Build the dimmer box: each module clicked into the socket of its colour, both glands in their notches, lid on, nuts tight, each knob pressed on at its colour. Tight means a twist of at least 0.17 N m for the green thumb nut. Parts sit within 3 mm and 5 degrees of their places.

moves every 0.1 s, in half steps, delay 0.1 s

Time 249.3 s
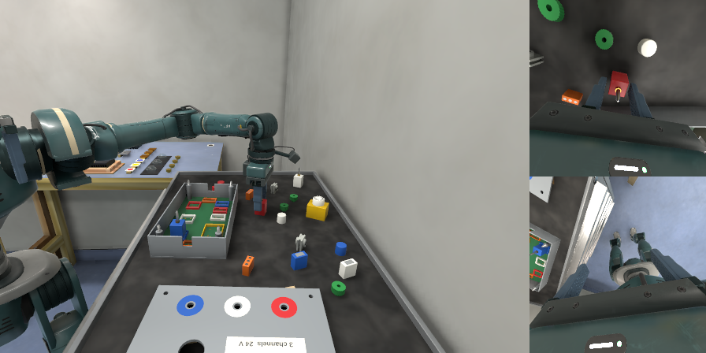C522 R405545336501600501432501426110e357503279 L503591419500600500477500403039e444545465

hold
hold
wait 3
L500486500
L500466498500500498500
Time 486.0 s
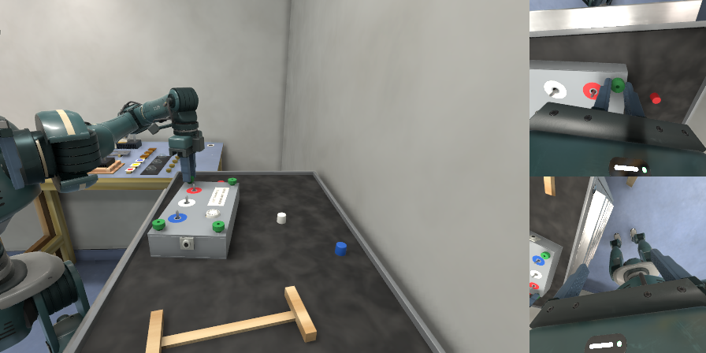C522 R408544331501600501430501429110e358503276 L452579433500600499530500595023e398546481

L500500498502616500500
L500500500502616500500e500500500
L500500500502618500500
L500500500502618500500e496492500
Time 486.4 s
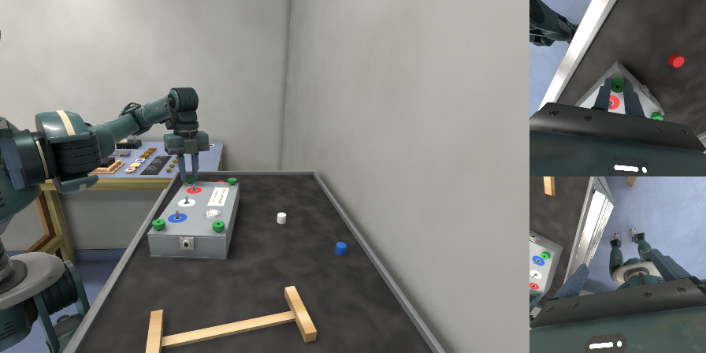C522 R408544331501600501430501429110e358504276 L452579433500600500591500542023e398547481

L500500498502616500500
L500500498500616500500e496494500
L500500498500618500500
L500500498500616500500e500502500
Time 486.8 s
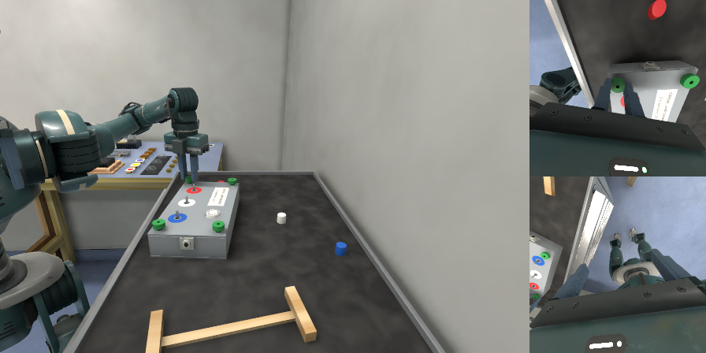C522 R408545331501600501430501429110e358503276 L452579433500600500596500471023e398546481

L500500500500616500500e498494498
L500500500502616500500
L500500500502618500500e498498500
L500500498502618500500
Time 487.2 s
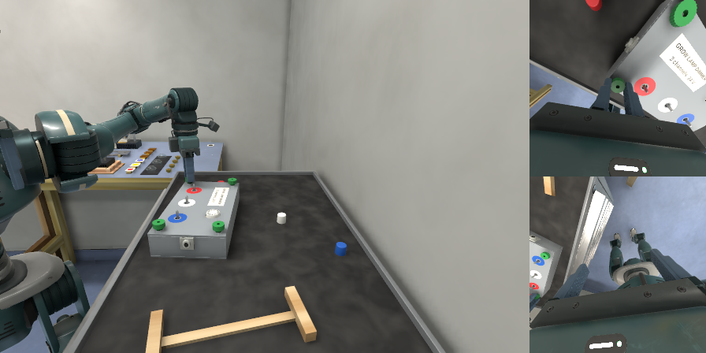C522 R408545331501600501430501429110e358504276 L452579433500600500533499406023e398546481

L500500498502612500500
L500500498502594500500
L500500498502568500500
L500500498502538500500
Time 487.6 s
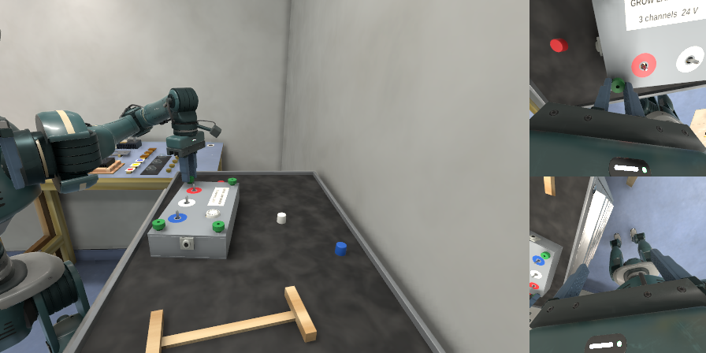C522 R408544331501600501430501429110e358504276 L452579433500600499457499410023e399549481

hold
hold
hold
L500500498502478500510
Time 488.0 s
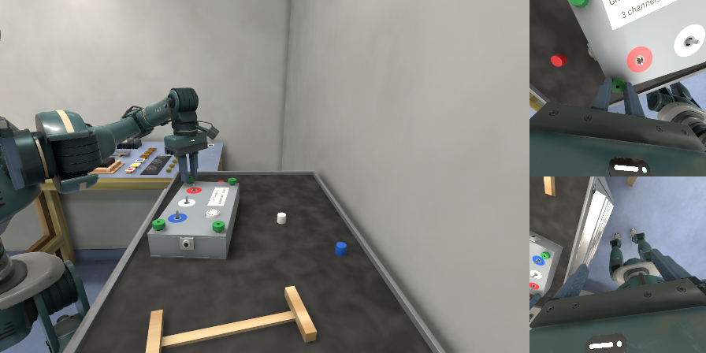C522 R408544331501600501430501429110e358504276 L452579433500600499443500418023e399550481

L500500498502452500506
L500500500500424500500
L500500502500404500500
L500500502500392498500
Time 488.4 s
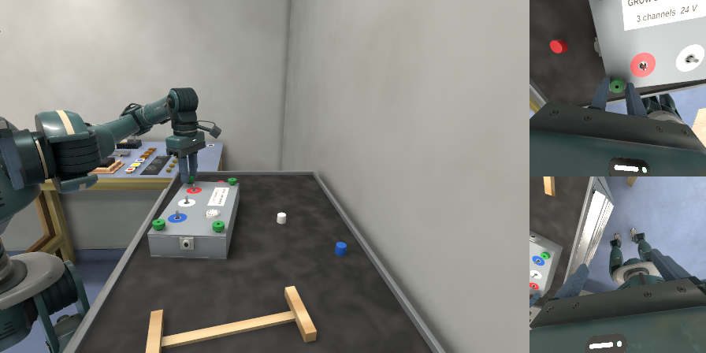C522 R408545331501600501430501429110e358504276 L452579433500600500470500405029e398547481

L500500500500392498500e486470497
L500500500498392498500
L500500500498392500500
L500500500498390500500
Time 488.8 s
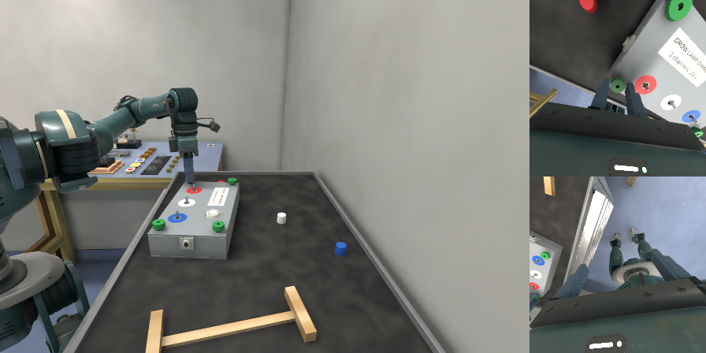C522 R408544331501600501430501429110e358503276 L452579433500600500545500411029e395540480

L500500500500390500500e488468495
L500500500500392498500e490478495
L500500500500392498500e498496498
L500500500498392498500
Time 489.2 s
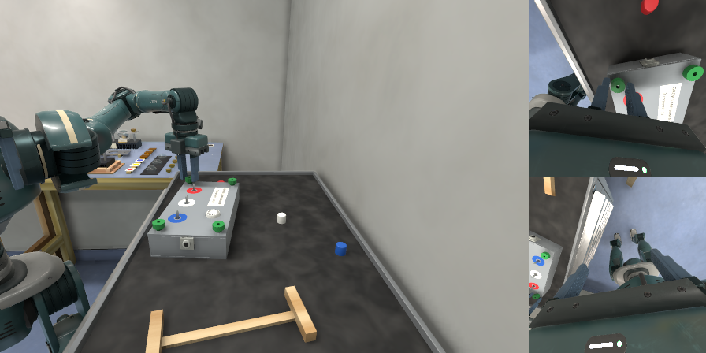C522 R408545331501600501430501429110e358503276 L452579433500600500591500459029e393534479

L500500500498392500500e500504502
L500500500498390500500e502500500
L500500500498390500500e504510502
L500500502500392500500e498498500
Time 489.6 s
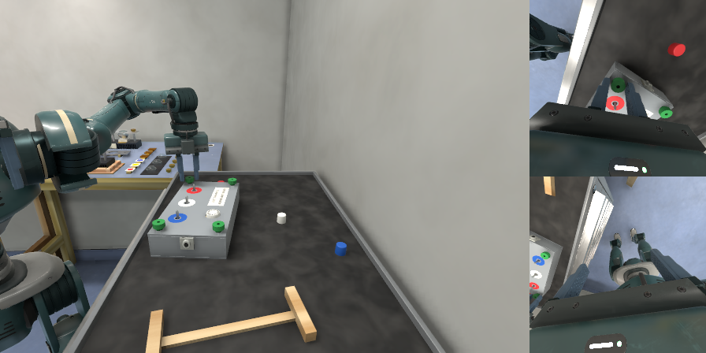C522 R407544331501600501430501429110e358503276 L452579433500600500594500535029e393534479

L500500500500392500500e500502502
L500500500500390498500e500496498
L500500500500390498500e500506502
L500500500500392500500e502498500
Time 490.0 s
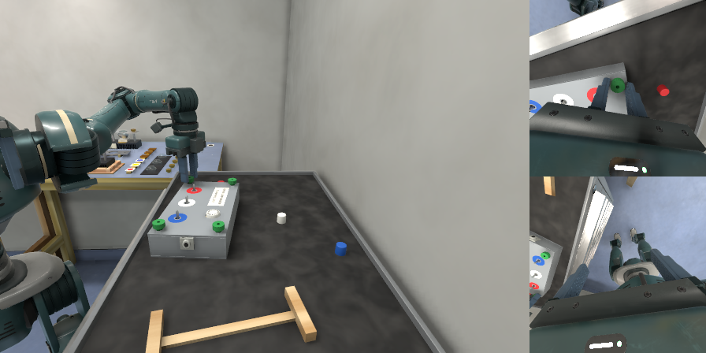C522 R408544331501600501430501429110e358503276 L452579433500600500533500595029e393534479

L500500500498392500500e500494498
L500500500498392498500e500500498
L500500500498390498500e500500498
L500500500500392500500e504504502
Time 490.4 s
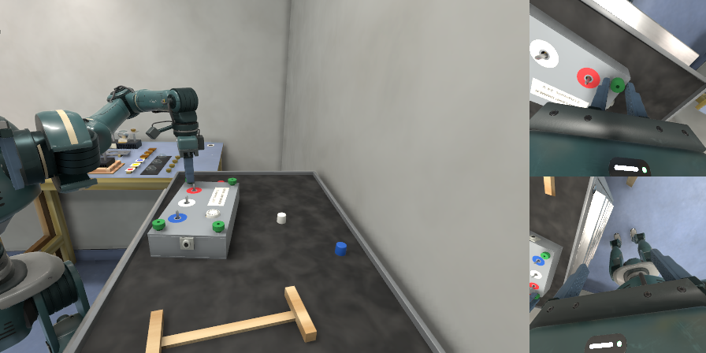C522 R408545331501600501430501429110e358503276 L452579433500600500457500590029e393533479

L500500500500392500500e500496500
L500500500498392500500e500502500
L500500500498390500500e498498500
L500500500498390500500e502506502
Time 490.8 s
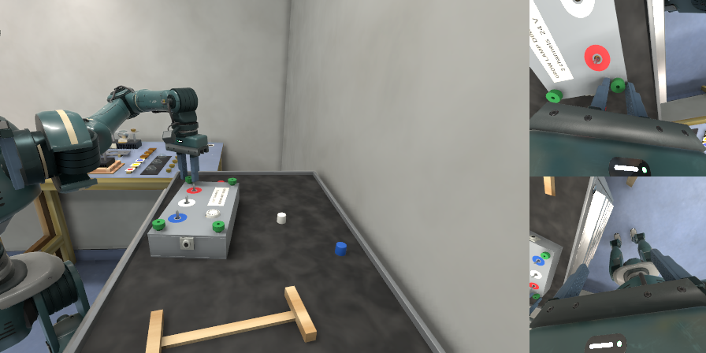C522 R408545331501600501430501429110e358504276 L452579433500600500406500534029e393533479

L500500500500394500500e500498500
L500500500500414500500
L500500500500440500483
L500498500500488500500
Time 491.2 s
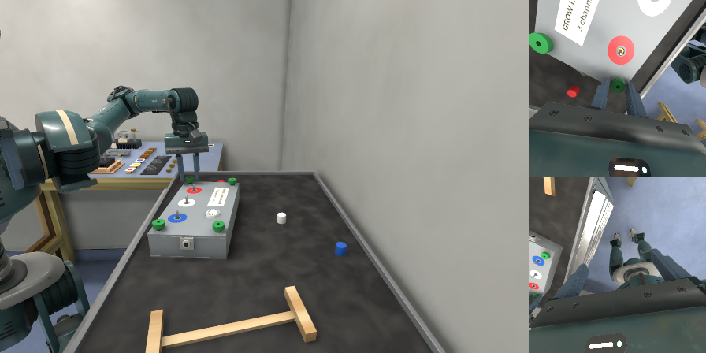C522 R408545331501600501430501429110e358504276 L452579433500600500405500469029e393533479

L500500500500536500500e505518506
L500500500500578500500
L500500500500602500500e511538509
L500500498500614500500
